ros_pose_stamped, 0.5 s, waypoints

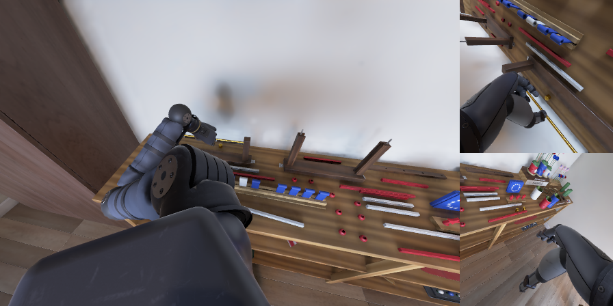R 510 -201 1177, 0 0 -100, 100 0 0, 96, tips 15 -12 123, 21 106 124, 4 106 125, -13 107 122, -28 104 102. L 151 615 1018, 1 66 -75, -80 46 39, 19, tips 15 -23 124, 15 -71 125, 6 -44 74, -10 -41 66, -22 -39 59. Base. Head 70 46. Camera 78 76 1488, 24 65 -72, 94 -34 0
right_pose: {position: {x: 0.5103, y: -0.2009, z: 1.1770}, orientation: {x: 0.707, y: 0.707, z: 0.000, w: 0.000}}
right_gripper: {position: 0.0960}
right_thumb: {thumb_x: 0.0150, thumb_y: -0.0120, thumb_z: 0.1231}
right_index: {index_x: 0.0211, index_y: 0.1056, index_z: 0.1242}
right_middle: {middle_x: 0.0040, middle_y: 0.1063, middle_z: 0.1253}
right_ring: {ring_x: -0.0125, ring_y: 0.1067, ring_z: 0.1216}
right_little: {little_x: -0.0281, little_y: 0.1044, little_z: 0.1022}
left_pose: {position: {x: 0.1514, y: 0.6151, z: 1.0179}, orientation: {x: -0.413, y: 0.839, z: 0.314, w: 0.162}}
left_gripper: {position: 0.0194}
left_thumb: {thumb_x: 0.0150, thumb_y: -0.0229, thumb_z: 0.1243}
left_index: {index_x: 0.0154, index_y: -0.0707, index_z: 0.1252}
left_middle: {middle_x: 0.0064, middle_y: -0.0440, middle_z: 0.0737}
left_ring: {ring_x: -0.0097, ring_y: -0.0406, ring_z: 0.0658}
left_little: {little_x: -0.0217, little_y: -0.0387, little_z: 0.0593}
base: {forward: 0.0000, left: 0.0000, turn_left: 0.000}
head: {pan: 1.222, tilt: 0.801}

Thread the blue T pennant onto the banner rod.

right_pose: {position: {x: 0.5105, y: -0.2009, z: 1.1769}, orientation: {x: 0.707, y: 0.707, z: 0.000, w: 0.000}}
left_pose: {position: {x: 0.2214, y: 0.5275, z: 1.0030}, orientation: {x: -0.161, y: 0.948, z: 0.183, w: 0.202}}
left_gripper: {position: 0.0197}
left_thumb: {thumb_x: 0.0152, thumb_y: -0.0232, thumb_z: 0.1243}
left_index: {index_x: 0.0153, index_y: -0.0702, index_z: 0.1253}
left_middle: {middle_x: 0.0063, middle_y: -0.0441, middle_z: 0.0739}
left_ring: {ring_x: -0.0098, ring_y: -0.0406, ring_z: 0.0652}
left_little: {little_x: -0.0215, little_y: -0.0386, little_z: 0.0593}
head: {pan: 1.220, tilt: 0.800}
